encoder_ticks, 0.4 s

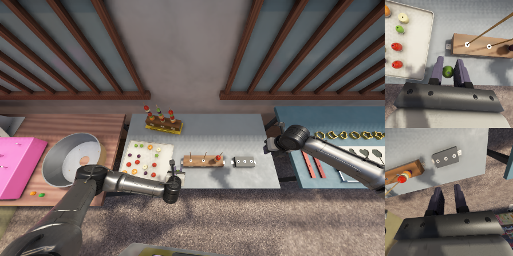R joints 69 66 -94 111 73 -71 48, 436 -354 318, 0 0 -100, 0 -100 0, 24. L joints 33 33 -101 115 -11 -84 -79, 314 99 162, 63 1 -78, 1 -100 0, 25. Torso joints 553. Base. Head 6 64. Camera 221 6 941, 43 4 -90, 10 -99 0
2833,2795,975,3308,2877,1235,2597,24,2424,2420,898,3354,1918,1089,1153,25,553,0,0,2048,2114,2779

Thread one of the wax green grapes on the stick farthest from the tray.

2833,2795,975,3308,2878,1235,2597,24,2460,2284,953,3352,1995,969,1093,20,553,0,0,2048,2115,2779
